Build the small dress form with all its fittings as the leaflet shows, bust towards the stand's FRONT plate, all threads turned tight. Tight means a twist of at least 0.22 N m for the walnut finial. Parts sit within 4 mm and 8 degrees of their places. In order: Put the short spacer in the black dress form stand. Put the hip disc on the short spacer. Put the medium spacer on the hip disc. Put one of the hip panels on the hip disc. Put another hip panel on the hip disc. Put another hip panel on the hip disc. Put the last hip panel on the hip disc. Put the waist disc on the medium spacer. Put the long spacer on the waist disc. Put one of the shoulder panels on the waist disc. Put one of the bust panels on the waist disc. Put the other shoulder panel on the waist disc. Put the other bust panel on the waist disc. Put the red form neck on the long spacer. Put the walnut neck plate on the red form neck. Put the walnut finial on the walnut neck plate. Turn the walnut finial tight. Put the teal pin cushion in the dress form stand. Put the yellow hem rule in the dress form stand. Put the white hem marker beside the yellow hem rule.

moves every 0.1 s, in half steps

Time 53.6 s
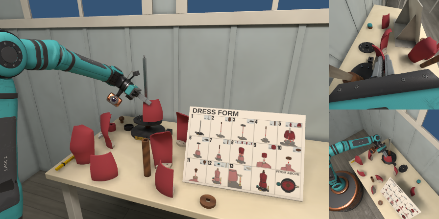C522 R483591510579557478493473404007

R495510552506500500500
R497514526
R498514506
R498508500
hold
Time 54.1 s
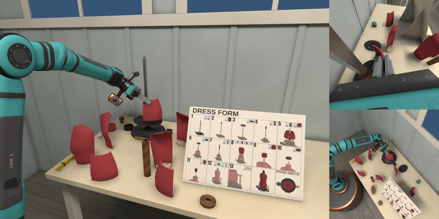C522 R482594517579557480493476403007

hold
hold
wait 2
R498498498500498500500
R496500500500496500500
R496500502498496500500
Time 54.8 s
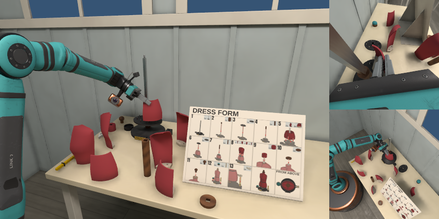C522 R482594517580557481494476403007

R494500504498494500500
R496502504
R496502504498494500500
R496504502
R496508502
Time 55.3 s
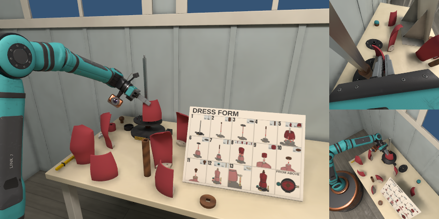C522 R482595518580557482497474403007

R498510500
R498510498
R498510498
R498508498
R498510498
